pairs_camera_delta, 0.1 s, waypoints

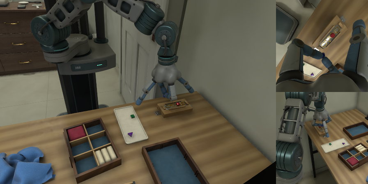R 114 25 723, 7 83 55, 27 51 -81, 5, tips 0 -11 128, 116 0 145, 0 12 128, -116 0 144. Camera 512, 6 -81 -59

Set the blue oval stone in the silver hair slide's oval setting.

position x=+15 y=+17 z=+15 rotation rx=+2.3 ry=-7.2 rz=+4.3 grip=-4 thumb thumb_x=+0 thumb_y=+1 thumb_z=-2 middle middle_x=+0 middle_y=-2 middle_z=-1 ring ring_x=+0 ring_y=+0 ring_z=+0
